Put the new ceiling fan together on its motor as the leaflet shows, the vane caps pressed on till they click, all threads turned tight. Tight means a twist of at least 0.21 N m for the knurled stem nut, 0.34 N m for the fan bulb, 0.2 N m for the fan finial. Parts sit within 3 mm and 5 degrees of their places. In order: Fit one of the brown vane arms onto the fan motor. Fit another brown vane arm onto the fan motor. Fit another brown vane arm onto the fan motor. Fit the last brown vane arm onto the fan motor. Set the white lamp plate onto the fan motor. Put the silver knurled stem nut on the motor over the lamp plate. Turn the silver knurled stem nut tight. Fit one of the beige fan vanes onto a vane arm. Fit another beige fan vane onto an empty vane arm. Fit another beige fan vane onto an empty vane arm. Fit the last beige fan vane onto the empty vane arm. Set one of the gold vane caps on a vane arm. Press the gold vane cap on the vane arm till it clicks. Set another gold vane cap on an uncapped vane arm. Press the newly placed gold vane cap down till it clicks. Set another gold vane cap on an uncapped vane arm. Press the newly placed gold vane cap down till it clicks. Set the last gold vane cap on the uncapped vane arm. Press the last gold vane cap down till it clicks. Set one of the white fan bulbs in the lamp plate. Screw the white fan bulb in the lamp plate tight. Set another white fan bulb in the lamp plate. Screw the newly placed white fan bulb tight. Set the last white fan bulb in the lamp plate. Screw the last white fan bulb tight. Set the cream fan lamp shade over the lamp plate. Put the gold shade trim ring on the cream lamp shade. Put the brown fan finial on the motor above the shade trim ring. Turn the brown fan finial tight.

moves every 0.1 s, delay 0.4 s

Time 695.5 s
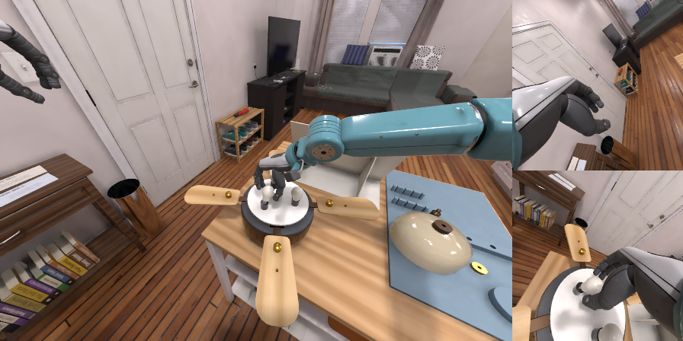C540 R508587335492599491433501574044t515517625i521576626m504576625e593522292 L403519332498594534505534406026t515474624i521432625m505432625e369524245 E500539

Rt500505500i500494500m500495500
Rt500501500i500498500m500499500
Rt500506499i500496499
Rt501512497i500494498m500498499
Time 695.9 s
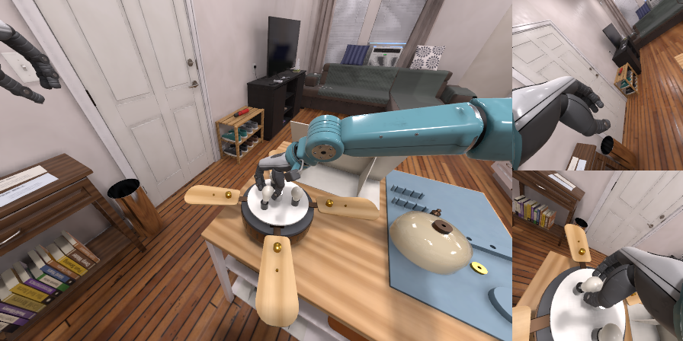C540 R508587335492599491433501574032t515523625i521569626m504570625e593522293 L403519332498594534505534406026t515474624i521432625m505432625e369524245 E500539

Rt501515496i500491497m500496498
hold
Rt501514497i499490497m500494498
R500500499501500499500
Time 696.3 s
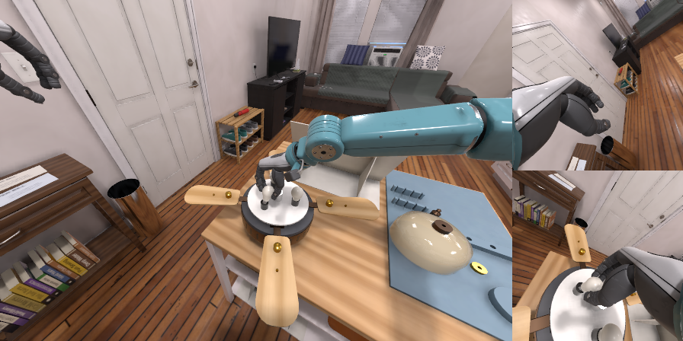C540 R508587335492599491433501574030t515523625i521568626m504569626e593522293 L403519332498594534505534406026t515474624i521432625m505432625e369524245 E500539

R499499499503500498500
R498499498505500496500
R497499497506500494500
R497499496507500493500
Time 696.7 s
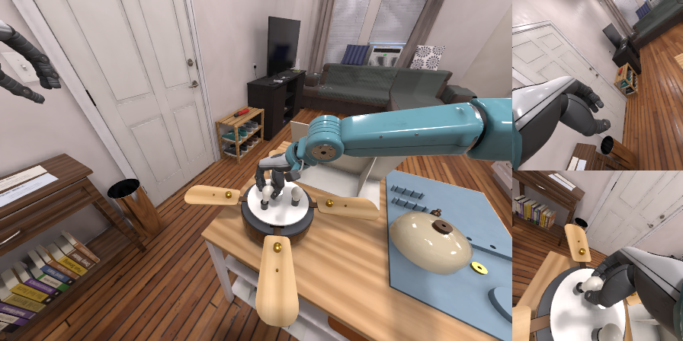C540 R508587335492599491433501574028t515525624i521567625m504568625e593522293 L403519332498594534505534406026t515474624i521432625m505432625e369524245 E500539

R497499496508500492500
R496499496509500492500
R496499496509500493500
R496500496508500493500
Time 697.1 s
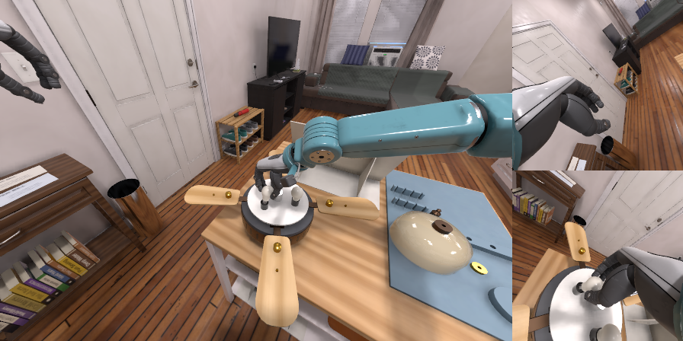C540 R508587335499600499433500574028t515525624i521567625m504568625e590518293 L403519332498594534505534406026t515474624i521432625m505432625e369524245 E500539

R497500496507500493500
R497500497506500494500e488492501
R498500497504500496500
R499500498503500497500
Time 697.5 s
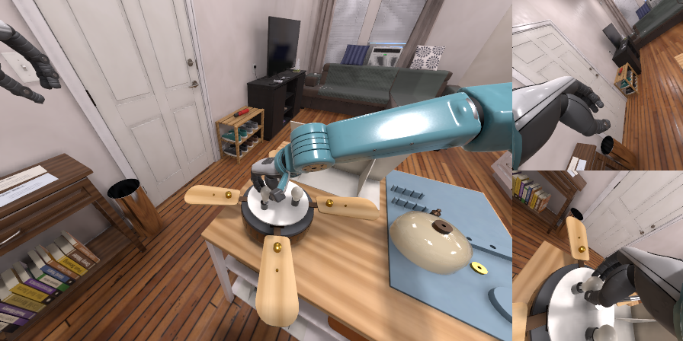C540 R507587333509599512433497574028t515525624i521567625m504568625e585515294 L403519332498594534505534406026t515474624i521432625m505432625e369524245 E500539

R499500499
hold
hold
hold
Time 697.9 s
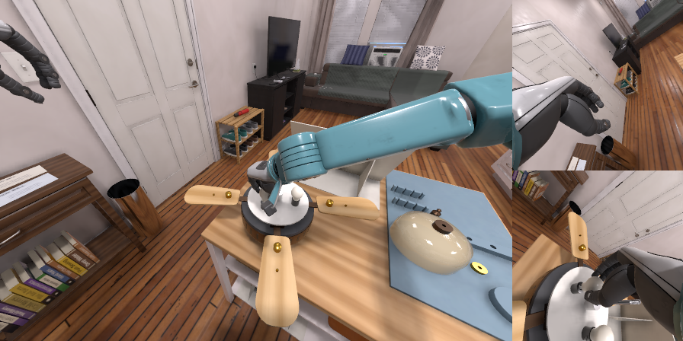C540 R506586332517597520433497574028t515525624i521567625m504568625e581513294 L403519332498594534505534406026t515474624i521432625m505432625e370524245 E500539

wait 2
R500501500
R500502499501500499500
hold
R499502499501500498500
hold
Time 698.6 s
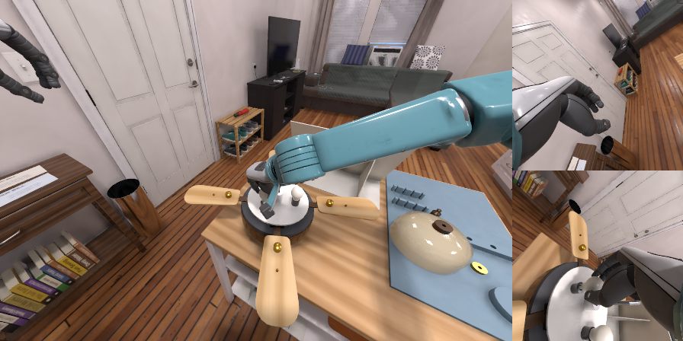C540 R506586332518596521433497574028t515525624i521567625m504568625e581513294 L403519332498594534505534406026t515474624i521432625m505432625e369524245 E500539

R499502500501500499500
R500501499501500499500
R500501499
R500500500499500500500
